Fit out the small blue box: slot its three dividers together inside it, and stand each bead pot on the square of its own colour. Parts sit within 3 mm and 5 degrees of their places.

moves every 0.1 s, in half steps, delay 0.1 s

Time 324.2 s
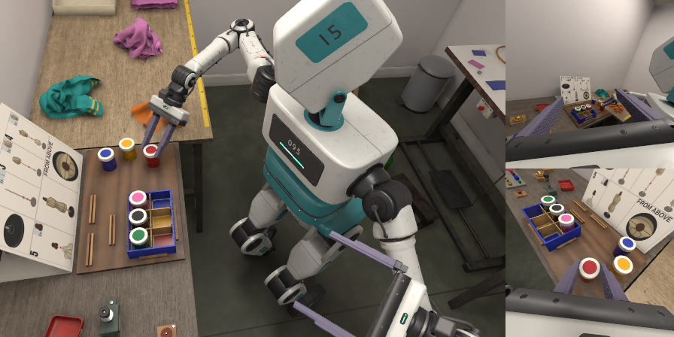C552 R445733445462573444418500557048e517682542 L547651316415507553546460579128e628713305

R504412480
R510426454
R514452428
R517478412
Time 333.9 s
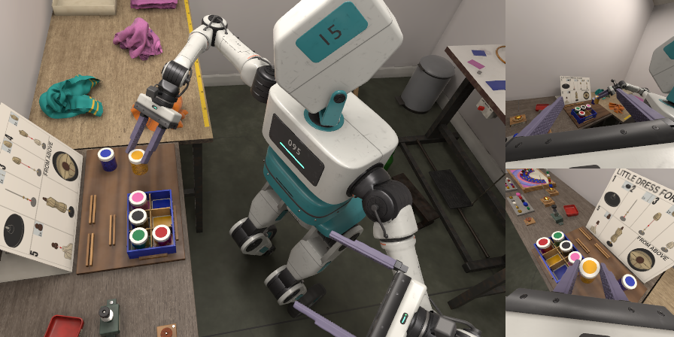C552 R444714416460571443418499557048e487674528 L547651316415507553546460579128e628713305

R547500414
R549500416e431472422
R547498418e435470416
R545498422
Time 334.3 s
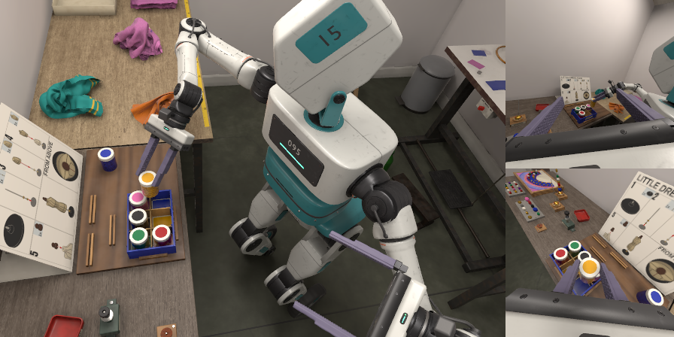C552 R455714397460571442418499557048e471668511 L547652316415507553546460579128e628714305

R540508434
R524520458498500500500
R512524480
hold
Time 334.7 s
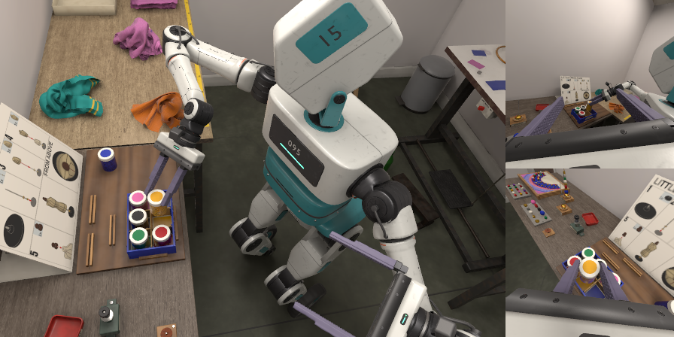C552 R460718387460571442418500557048e464668498 L547651316415507553546460579128e628714305

R502502500
hold
hold
R500522500
R500544500
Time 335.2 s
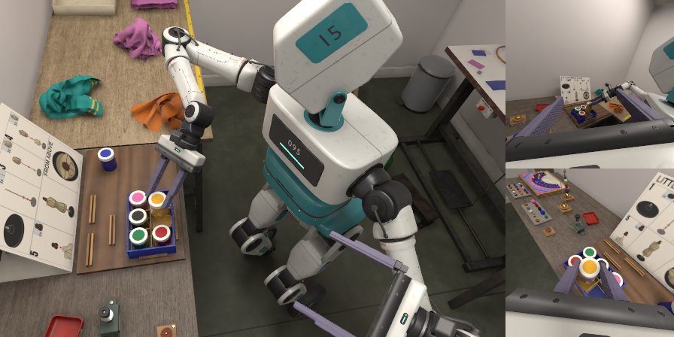C552 R461718387460571442418500557048e464669497 L548651316415507553546460579128e628714305

R502556500
R502560500
R500552500e496520496
R500542500e498510498
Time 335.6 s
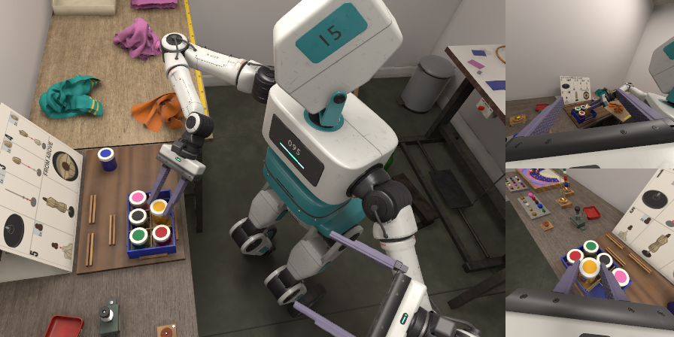C552 R461731387460571442417500557048e464675496 L548651316415507553546460579128e628713305

R500530502
R500522502500500500510
R500512500500500500509
hold
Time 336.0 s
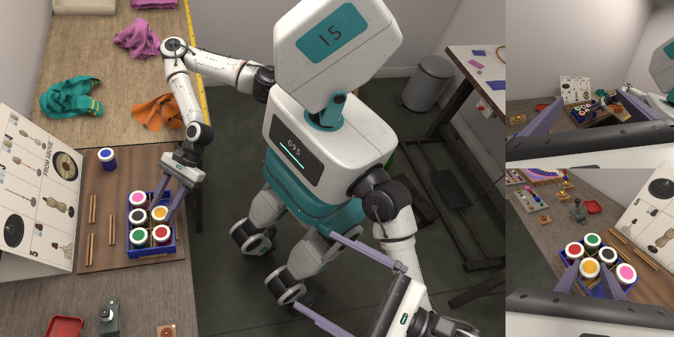C552 R461737387460571442417500556048e463677496 L548651316415507553546460579128e628714305

hold
hold
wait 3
R500472502
R496444508500500500513
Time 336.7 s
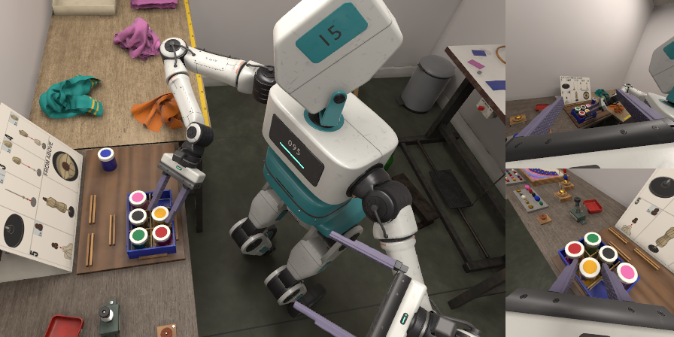C552 R461737387460571442417500556057e464676496 L548651316415507553546460579128e628714305

R478438528502500498500
R458448548
R440472564502500498500
R432492572
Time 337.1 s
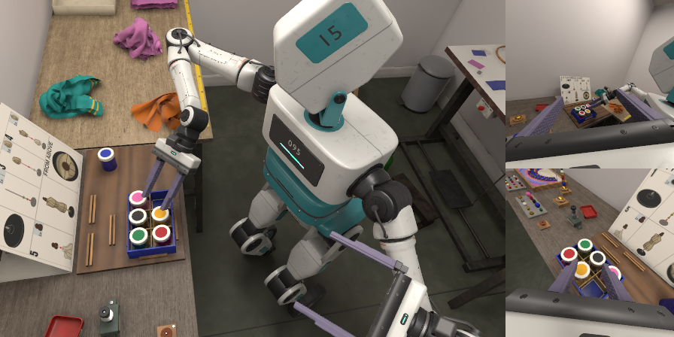C552 R454725395461572442417500556070e471672510 L548651316415507553546460579128e628714305

R428500574502500498500
R428502574504500498500
R428502574
R428502574504500500500
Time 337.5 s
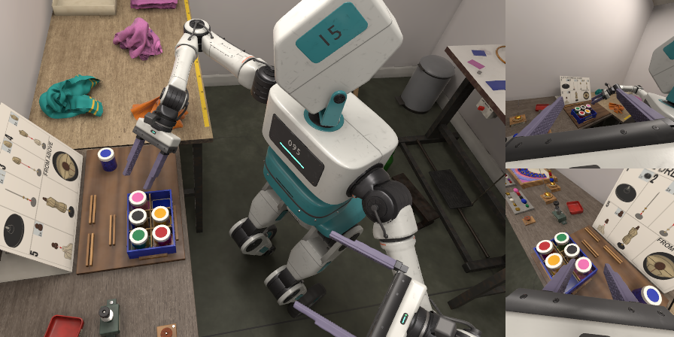C552 R439724411462574444417501556070e482674524 L548651316415507553546460579128e628714305

R428502576504500498500
R428500576504500498500
R428500574
R430504572504500500500
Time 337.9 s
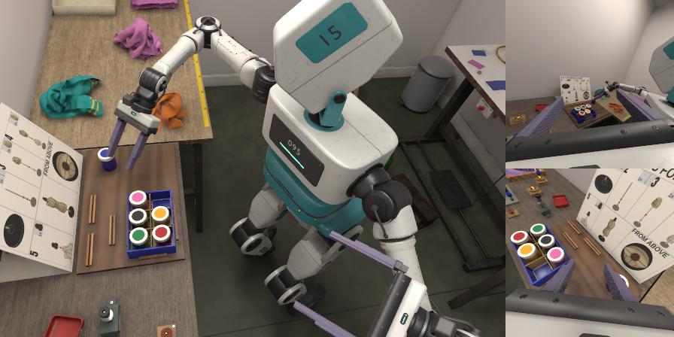C552 R423725428463575445417501556070e488675529 L548651316415507553546460579128e628714305

R440512560
R454522542504500498500
R470532522
R484538508
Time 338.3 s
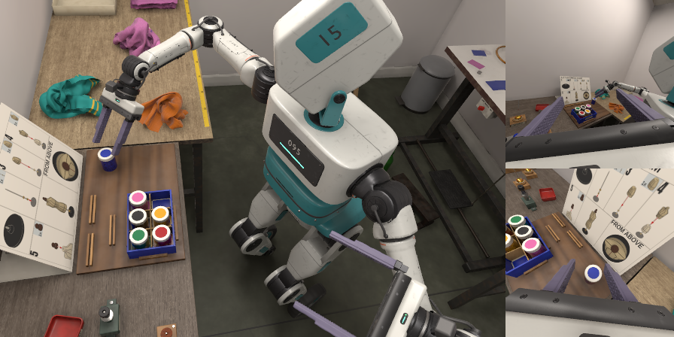C552 R411728440464577447417501556070e488675528 L548651316415507553546460579128e628714305

R494524502500502502500
R498508500
hold
hold
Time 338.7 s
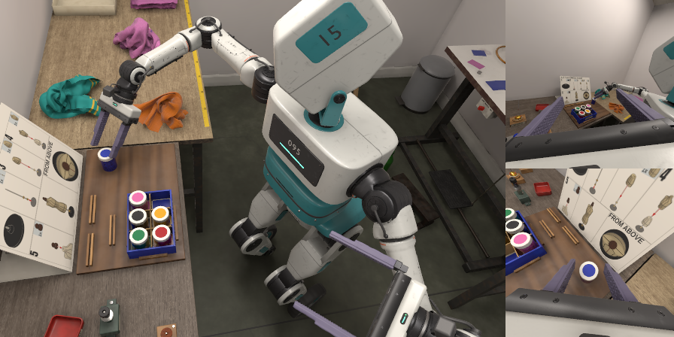C552 R409732440464577447418500557070e487675528 L548651316415507553546460579128e628714305

hold
R500504500
R500510500
R500512500
R500510500
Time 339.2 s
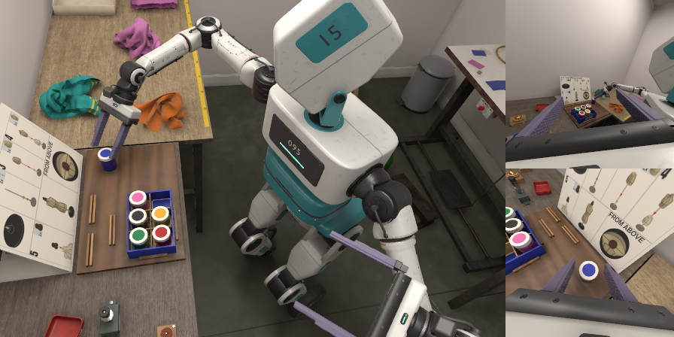C552 R409734440464577447418500557070e487675528 L548651316415507553546460579128e628714305

R500510500
R500512500
R500512500
R500512500
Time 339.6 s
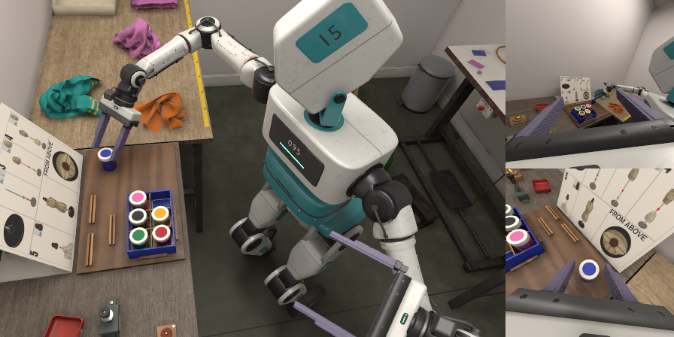C552 R409736440464577447418500557070e487675528 L548651316415507553546460579128e628714305

R500510500
R500510500
hold
hold
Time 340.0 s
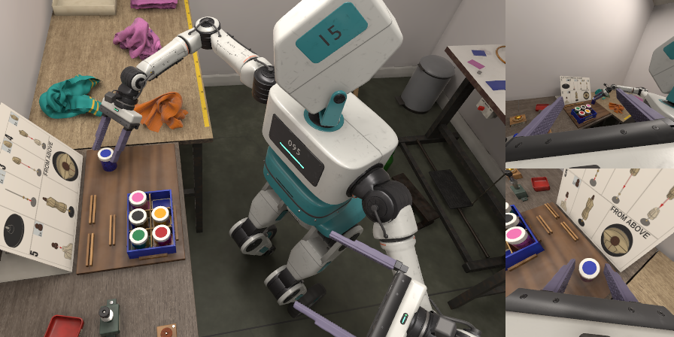C552 R409739440464577447418500557070e487676528 L548651316415507553546460579128e628714305

hold
R500500500500500500474
hold
hold
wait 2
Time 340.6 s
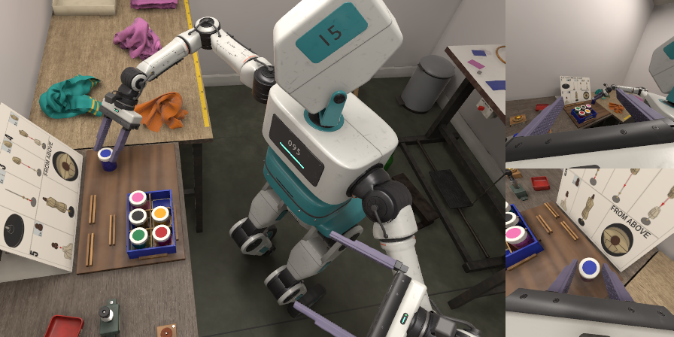C552 R409739440464577447418500557049e487676528 L548651316415507553546460579128e628714305

hold
R500488500
R500458500500500500494
R502426498
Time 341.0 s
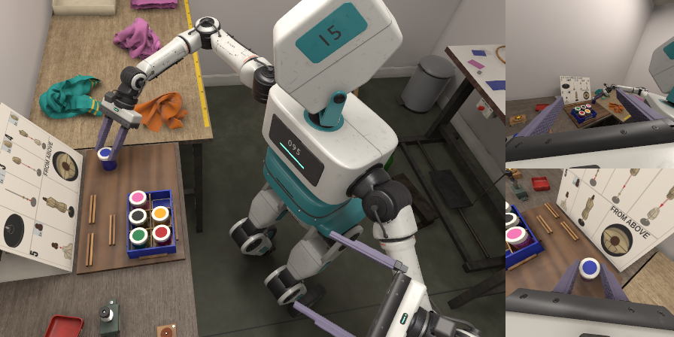C552 R409735440464577447418500557049e487675528 L547651316415507553546460579128e628714305

R506404494
R520406484
R546430464
R568460446
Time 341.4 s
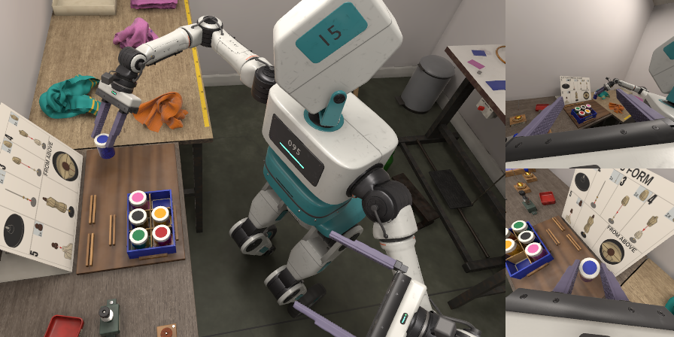C552 R415716436464577447418500557049e488674528 L547651316415507553546460579128e628714305

R580482435
R586496431
R586500433
R586500433
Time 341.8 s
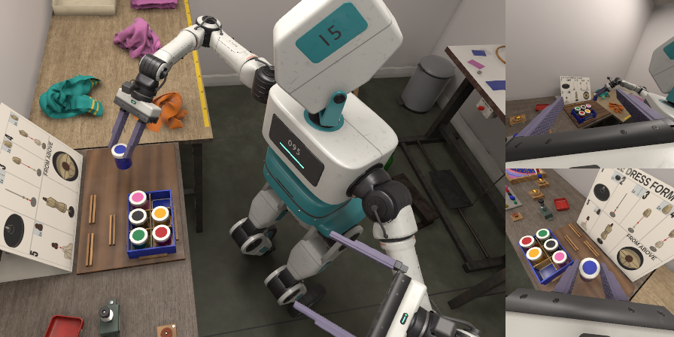C552 R433714422463577448418499557049e485674526 L547651316415507553546460579128e628714305

R586500433
R586500435e462488458
R582500437e456484448
R566506448e460488450
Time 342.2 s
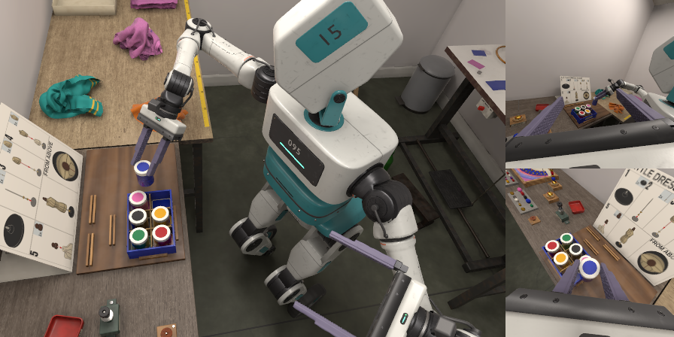C552 R452714407463577448418499557049e476671517 L548651316415507553546460579128e628713305

R542522466e474498464
R522524484e488502484
R508512494
hold
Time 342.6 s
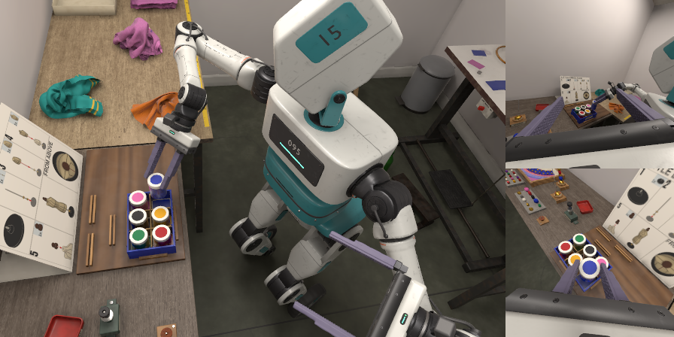C552 R458718402463577447418500557049e472671512 L547651316415507553546460579128e628713305

hold
hold
R500522502
R502544500
R502556500
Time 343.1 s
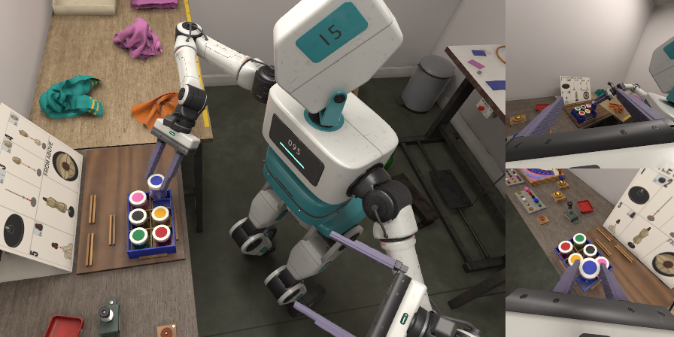C552 R458722402464577447418500557049e472673512 L548651316415507553546460579128e628714305

R502560500
R500552500
R500542500
R500530502
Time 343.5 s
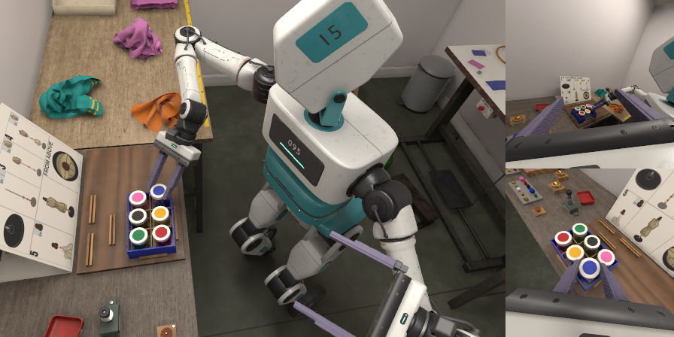C552 R458734402463577447418500557049e472677512 L547651316415507553546460579128e628713305

R502522500500498500510
R500512500500500500508
hold
hold
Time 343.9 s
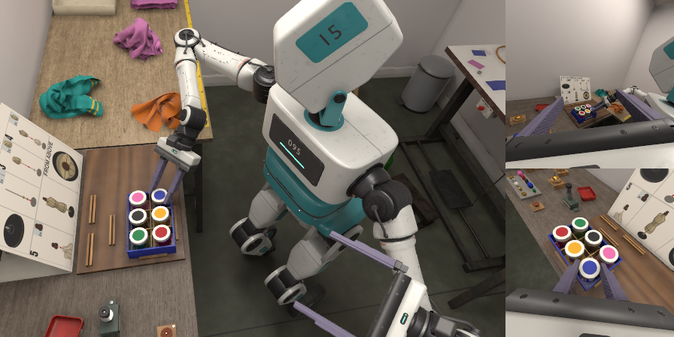C552 R458738402464577447418500557059e472678512 L548651316415507553546460579128e628713305

hold
hold
hold
hold
R500476500
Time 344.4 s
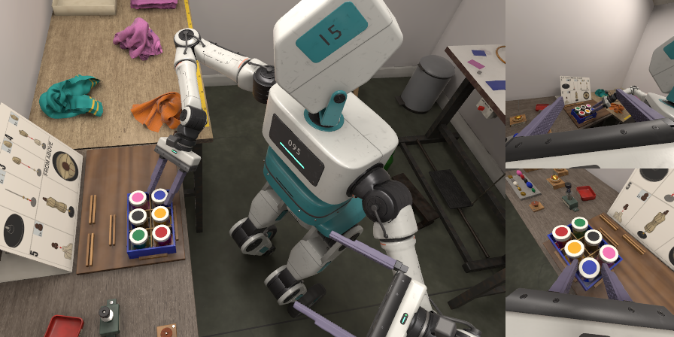C552 R458738402464577447418500557057e472678512 L548651316415507553546460579128e628714305

R500450504500500500523
R498436518
R494430536
R490442558
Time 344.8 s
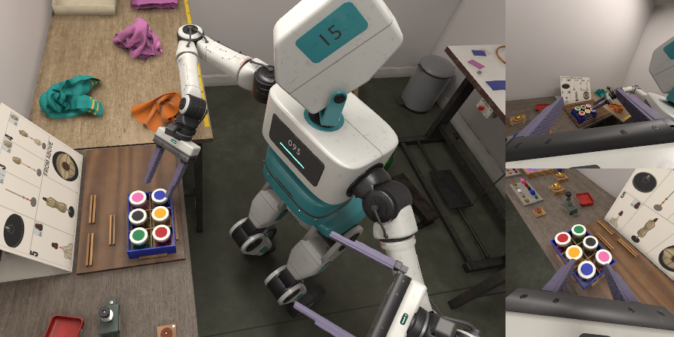C552 R457725406464577447418500557080e476674517 L548652316415507553546460579128e628714305

R488458574
R491466582
R493470580
R496476564e570514544
